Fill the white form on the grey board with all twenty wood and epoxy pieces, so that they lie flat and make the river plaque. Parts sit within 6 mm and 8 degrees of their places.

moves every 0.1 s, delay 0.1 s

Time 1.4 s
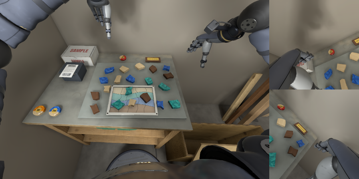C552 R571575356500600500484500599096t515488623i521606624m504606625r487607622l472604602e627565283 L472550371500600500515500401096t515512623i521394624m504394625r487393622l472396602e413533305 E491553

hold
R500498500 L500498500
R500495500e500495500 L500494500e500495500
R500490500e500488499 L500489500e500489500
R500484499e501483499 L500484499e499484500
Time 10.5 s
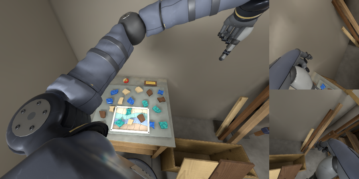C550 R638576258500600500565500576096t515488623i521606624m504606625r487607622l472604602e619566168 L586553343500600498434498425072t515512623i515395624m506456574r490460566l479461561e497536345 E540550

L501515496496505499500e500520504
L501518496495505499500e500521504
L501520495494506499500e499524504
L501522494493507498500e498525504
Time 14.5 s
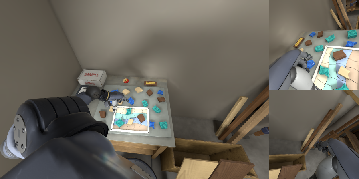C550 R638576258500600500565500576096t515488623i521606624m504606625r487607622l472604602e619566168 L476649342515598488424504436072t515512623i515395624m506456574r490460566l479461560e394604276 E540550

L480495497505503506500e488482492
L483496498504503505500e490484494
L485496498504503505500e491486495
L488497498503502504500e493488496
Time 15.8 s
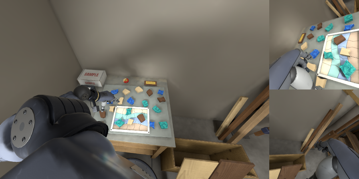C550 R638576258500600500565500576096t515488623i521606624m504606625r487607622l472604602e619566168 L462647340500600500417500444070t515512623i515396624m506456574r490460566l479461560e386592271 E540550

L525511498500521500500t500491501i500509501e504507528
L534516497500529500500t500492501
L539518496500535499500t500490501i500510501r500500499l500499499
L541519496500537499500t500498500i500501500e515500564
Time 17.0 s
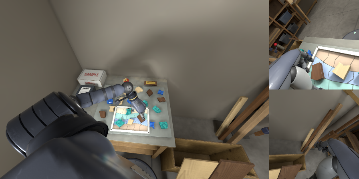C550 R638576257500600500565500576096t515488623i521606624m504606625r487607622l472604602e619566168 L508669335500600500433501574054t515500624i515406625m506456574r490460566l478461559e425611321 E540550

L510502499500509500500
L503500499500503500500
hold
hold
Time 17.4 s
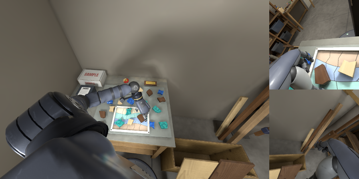C550 R638576258500600500565500576096t515488623i521606624m504606625r487607622l472604602e619566168 L511670334500600500440500580054t515500624i515406625m506456574r490460566l478461559e430612323 E540550

Lt500497500i500503500
L500502500t500491501i500509501r500500499
L501504500t500498500i500502500r500499500
L501506499500499500500t500491500i500509500r500500499
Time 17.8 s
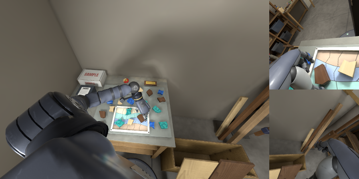C550 R638576258500600500565500576096t515488623i521606624m504606625r487607622l472604602e619566168 L511670334500600500440500580046t515495625i515412626m506456574r490460566l478461559e429612323 E540550

L502506499t501479499i502521499m501500497r500500497l501500498
L501506499t500501500i500498500m501500500r501500500l501500500
L501505500m500500501r500500501
L501505500
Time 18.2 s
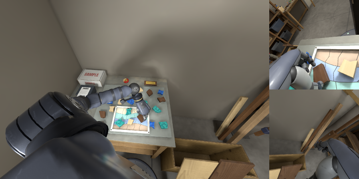C550 R638576258500600500565500576096t515488623i521606624m504606625r487607622l472604602e619566168 L512673334500600500439500579035t516487625i516418626m507456573r490460565l479461558e430613322 E540550

L500505500
L500505500
L500506499
L500506500
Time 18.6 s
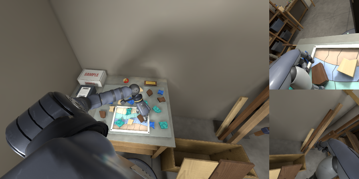C550 R638576258500600500565500576096t515488623i521606624m504606625r487607622l472604602e619566168 L512675334500600500439500579047t515495625i515411626m506456574r490460566l479461559e431614321 E540550

L500506500
L500505500
L500505500
L500506500
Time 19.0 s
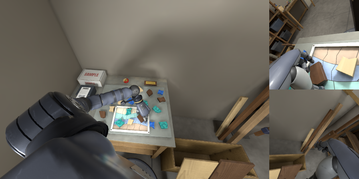C550 R638576258500600500565500576096t515488623i521606624m504606625r487607622l472604602e619566168 L512678334500600500439500579047t515495625i515411626m506456574r490460566l479461559e432615321 E540550

L500506500
L500505500
L500500500
Lt499500500
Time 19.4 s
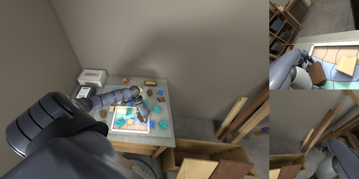C550 R638576258500600500565500576096t515488623i521606624m504606625r487607622l472604602e619566168 L512679334500600500439500579047t515496625i515411626m506456574r490460566l479461559e432615321 E540550

hold
hold
L499500500
hold
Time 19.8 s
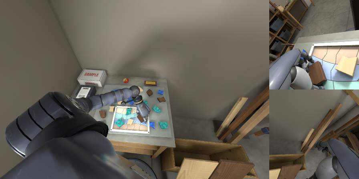C550 R638576258500600500565500576096t515488623i521606624m504606625r487607622l472604602e619566168 L512679334500600500439500579047t515496625i515411626m506456574r490460566l479461559e432615321 E540550

L499499500t500496500i500504500
L499496500500499500500
L499494500i500504500
Lt500497500i500504500
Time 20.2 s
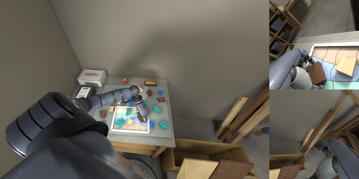C550 R638576258500600500565500576096t515488623i521606624m504606625r487607622l472604602e619566168 L511677334500600500438500579042t515492625i515415626m506456574r490460566l479461559e431615321 E540550

Lt500497500i500504500
Lt500497500i500504500
Lt500497500i500505500
Lt500497500i500505500
Lt500501500i500501500
Lt501493499i501507499m500500499r500500499
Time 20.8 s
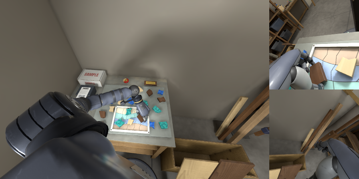C550 R638576258500600500565500576096t515488623i521606624m504606625r487607622l472604602e619566168 L511677334500600500438500579036t515489625i515420626m506456574r490460566l479461559e431615321 E540550

Lt501485498i501514498m500500497r500500497l500500497
Lt501479497i502519496
L500496500i502519497m500500497r500500497
L500489500t501478497i502521496m500500497r500500497l501500498
L500484499501497500500m500500497l501499498
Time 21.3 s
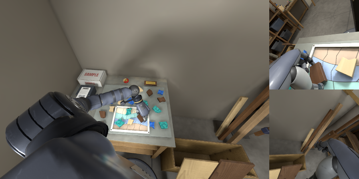C550 R638576258500600500565500576096t515488623i521606624m504606625r487607622l472604602e619566168 L511676334500600500438500579033t515488624i516422625m506456570r490460562l479460556e430614321 E540550

L501483495501493500500m500500497r500500497l500499498
L502486490500486500500
L502491484500477500500m500500497r500499497l500500498
L503495479500471499500
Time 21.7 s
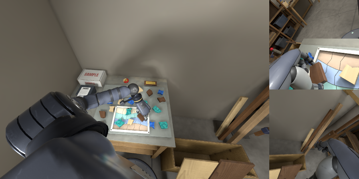C550 R638576257500600500565500576096t515488623i521606624m504606625r487607622l472604602e619566168 L512669331500600500427499568033t515487624i515422625m506456567r490460559l479459554e424613318 E540550

L504499477500467499500m500500497r500499498l500499498
L504501477500466500500e482509465
L504502478500468500500e488514459
L503504481500473500500m500499499r500499499
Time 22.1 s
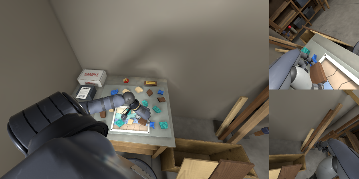C550 R638576258500600500565500576096t515488623i521606624m504606625r487607622l472604602e620566168 L514669321500600501403500526033t515487624i515422625m506456564r490459557l478459552e416617304 E540550

L502506487500480500500
L501506492500488500500
L501503497500495500500r499498499l500500499
hold
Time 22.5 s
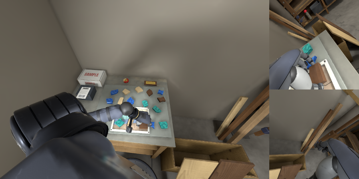C550 R638576258500600500565500576096t515488623i521606624m504606625r487607622l472604602e619566168 L514671316500600500400500500034t515487624i515422625m506455563r490458556l478458551e415620294 E540550

hold
hold
L499501498502500500500
L499502495507501500500
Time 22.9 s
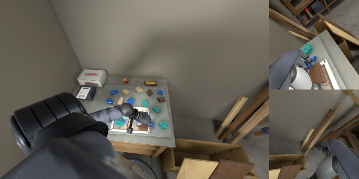C550 R638576258500600500565500576096t515488623i521606624m504606625r487607622l472604602e619566168 L514671316500600501400500500034t515487624i515422625m506455563r490457555l478458551e415620293 E540550

L500502494509502500500
L500503496
L500504499
L500505500
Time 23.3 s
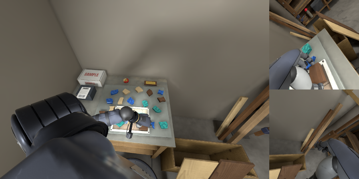C550 R638576258500600500565500576096t515488623i521606624m504606625r487607622l472604602e619566168 L514672315500600510400500502034t515487624i515422625m506455563r490457555l478458551e415621290 E540550

L500505500
L500505500
L500506500
L500506500
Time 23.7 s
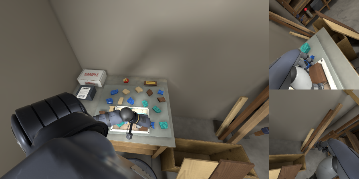C550 R638576258500600500565500576096t515488623i521606624m504606625r487607622l472604602e619566168 L514675315500600509400500502034t515487624i515422625m506455563r490457555l478458551e415621290 E540550

L500505499
L500503499
hold
L500501500
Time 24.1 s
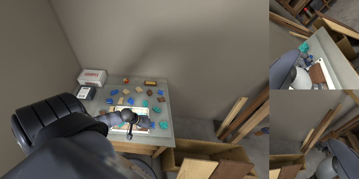C550 R638576258500600500565500576096t515488623i521606624m504606625r487607622l472604602e619566168 L514676315500600510400500502034t515487624i515422625m506455563r490457555l478458551e415621289 E540550

hold
hold
L500501500500499500500
L500501500500498500500t501482498i502517498
Lt500493500i500506500
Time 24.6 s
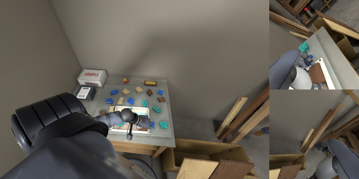C550 R638576258500600500565500576096t515488623i521606624m504606625r487607622l472604602e619566168 L515676315501600509400501500034t514487624i515422625m506455563r490457555l478458551e415621289 E540550

L500500500t501501500i500499500
Lt501502500i500498500
Lt501503500i500497500
Lt500503500i500496500
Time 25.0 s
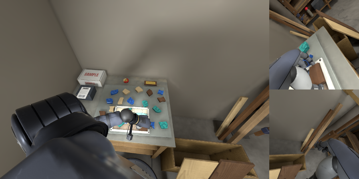C550 R638576258500600500565500576096t515488623i521606624m504606625r487607622l472604602e619566168 L514676315500600509400500500038t515491625i515420625m506455563r490457555l478458551e415621288 E540550

hold
Lt500501500i500497500
hold
L500494500
L500486501t500497500i500503500m500501512r500503510l501502508
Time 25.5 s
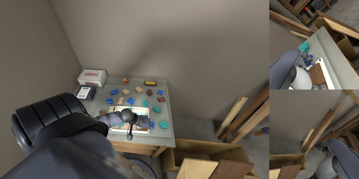C550 R638576258500600500565500576096t515488623i521606624m504606625r487607622l472604602e619566168 L514676315500600509400500500042t515492625i515417625m506455563r490457555l478458551e415621289 E540550

L501482507500499500500t500495500i500505500r500503511l501503509
L502482515499498500500
L503487529498497500500t500496500m500500502
L505493541498496500500t500497500e513501522
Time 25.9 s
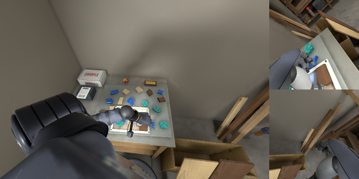C550 R638576258500600500565500576096t515488623i521606624m504606625r487607622l472604602e619566168 L515669319500600509400500498034t515488625i515421625m506456574r490460566l479461559e416620294 E540550

L506497549498495500500t500499500i500503500
L507499552497494500500t501493499i501509499m500500498r500500498l500499499
L506500552497494500500t500498500i500502500m501500500r501500500l500499500
L506500552498495500500i500497500m500500501
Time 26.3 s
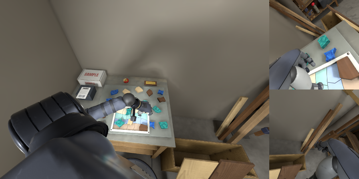C550 R638576258500600500565500576096t515488623i521606624m504606625r487607622l472604602e619566168 L518668340499600504400500490026t515483624i516427625m506456573r490460565l478461559e424621305 E540550

L506501550498495500500t500502500m500500501r500500501
L505502546498495499500
L504503535498496499500
L503503524
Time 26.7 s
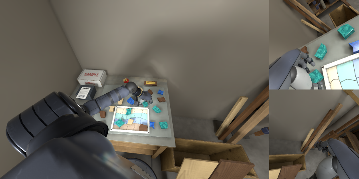C550 R638576257500600500565500576096t515488623i521606624m504606625r487607622l472604602e619566168 L520669361500600501401500483030t515484624i515422625m506457574r490460566l478460560e432619315 E540550

L502502511500499500500
L500500503
hold
L499500500
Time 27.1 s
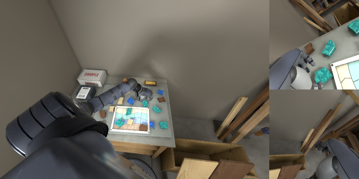C550 R638576258500600500565500576096t515488623i521606624m504606625r487607622l472604602e619566168 L521669365500600500402500482030t515485624i515422625m506457574r490460566l478460560e434619316 E540550

L500501500
L499507500
L499513499500501500500
L499516499
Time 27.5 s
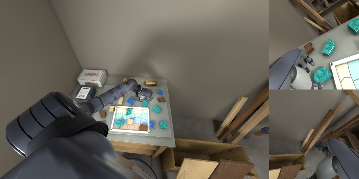C550 R638576258500600500565500576096t515488623i521606624m504606625r487607622l472604602e619566168 L521672365500600500402500482030t515485624i515422625m506457574r490460566l478460560e434620316 E540550

L500515500t500497500i500503500
L500512499t500495500i500504500r500500499
L500507499t500497500i500502500r500500499
L500503500t500496500i500504500r500500501
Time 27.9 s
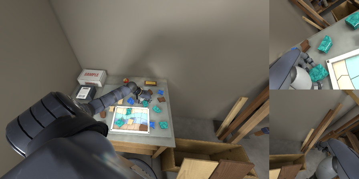C550 R638576258500600500565500576096t515488623i521606624m504606625r487607622l472604602e619566168 L521677365500600500402500482025t515481624i515425625m506457574r490460566l478460560e435621314 E540550

L500501500t500496500i500504500r500500501
Li500504500
Lt500501500i500504500
Lt500495499i500506499m500500499r500500499
Lt501486497i501513497m500500497r500500497l501500498
Lt501479495i502518495m500500497
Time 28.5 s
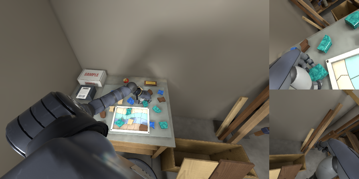C550 R638576258500600500565500576096t515488623i521606624m504606625r487607622l472604602e619566168 L521677365500600500402500482020t515478624i515430625m506457573r490460565l479460559e435621314 E540550

L500499500m500500497r500500497l501500497
L500493500t502480495i503519495m500500497r500500497
L499486500500501500500m500500497r500500497l500500498
L498483498500506500500m500500497r500500497l500500498
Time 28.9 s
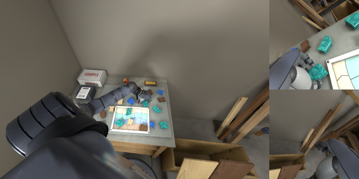C550 R638576258500600500565500576096t515488623i521606624m504606625r487607622l472604602e619566168 L521675365500600500401500483019t515477624i516430625m506456569r490460562l479460556e434620315 E540550

L496483494500513500500
L493487489500523500500m500500497r500499497l500499498e495491510
L490493484500533500500e498491512
L489498482500539500500m500500497r500499498l500499498
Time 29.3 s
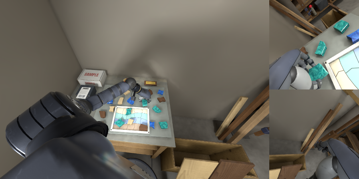C550 R638576258500600500565500576096t515488623i521606624m504606625r487607622l472604602e619566168 L518669361500600501401500516019t515477624i516430625m507456565r490459558l478459553e432616319 E540550

L488500480499542500500
L487499480499544500500m500499498r500499498l500499498
L487499480499544500500
L487500480500543500500
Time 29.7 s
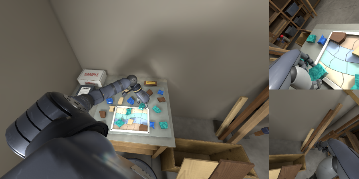C550 R638576257500600500565500576096t515488623i521606624m504606625r487607622l472604602e619566168 L512669352500600500430500572019t515477624i516430625m506456563r490458556l478458551e435612326 E540550

L487501479500543500500r499498499
L488502480499542501500
L489504482499538501500
L491505486500529500500
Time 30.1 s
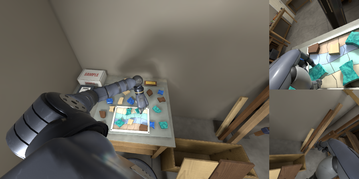C550 R638576258500600500565500576096t515488623i521606624m504606625r487607622l472604602e619566168 L507670344500600500485500599020t515477624i516430625m506455563r490457556l478458551e441610330 E540550

L494506491500520500500
L497504496500511501500
L499502498
hold
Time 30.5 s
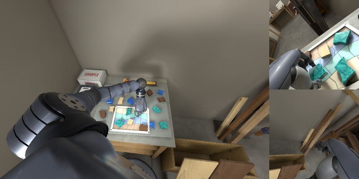C550 R638576258500600500565500576096t515488623i521606624m504606625r487607622l472604602e619566168 L505672341500600500504500600020t515477624i516430625m506455563r490457556l478458551e443610331 E540550

hold
hold
L501501500500498500500
L501502500
L500504500500498500500
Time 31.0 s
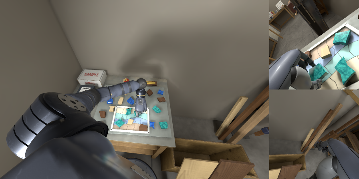C550 R638576258500600500565500576096t515488623i521606624m504606625r487607622l472604602e619566168 L506672341500600500502500600020t515477624i516430625m506455563r490457556l478458551e443611330 E540550

L500504500
L500504500
L500505500
L500506500
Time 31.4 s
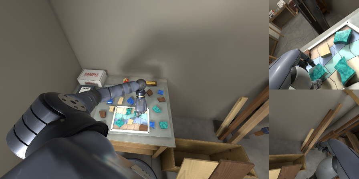C550 R638576258500600500565500576096t515488623i521606624m504606625r487607622l472604602e619566168 L506674341500600500501500600020t515477624i516430625m506455563r490457556l478458551e443611330 E540550

L500506500
L500505500
L500505499t503480495
L500505499500501500500
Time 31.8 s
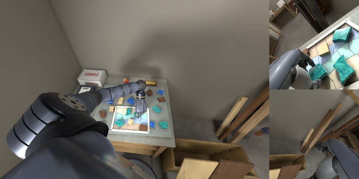C550 R638576258500600500565500576096t515488623i521606624m504606625r487607622l472604602e619566168 L506677341500600500501500600020t515477624i516430625m506455563r490457556l478458551e444612329 E540550

hold
hold
hold
L500500501
L500500501500501500500t502485497i501515497
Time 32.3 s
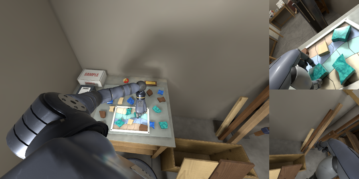C550 R638576258500600500565500576096t515488623i521606624m504606625r487607622l472604602e619566168 L506678341500600500502500600019t516477624i516430625m506455563r490457556l478458551e444612329 E540550

Lt500495499i500505499
Lt500501500i500499500
Lt500502500i501498500
Lt500503500i501498500
hold
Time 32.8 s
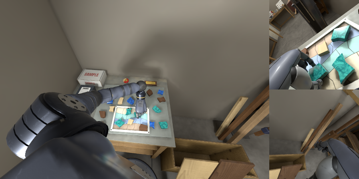C550 R638576258500600500565500576096t515488623i521606624m504606625r487607622l472604602e619566168 L506678341500600500503500600023t516479624i516427625m506455563r490457556l478458551e444612330 E540550

Li500499500
Li499499500m500501505r500501502l500500502
L500499500t499501500i499499500m500501506r500502506l501502505
L500493500i499499500m500500506r500501504l500501503
L498485499500499500500t499504500i499496500m500500506r500503504l501502505
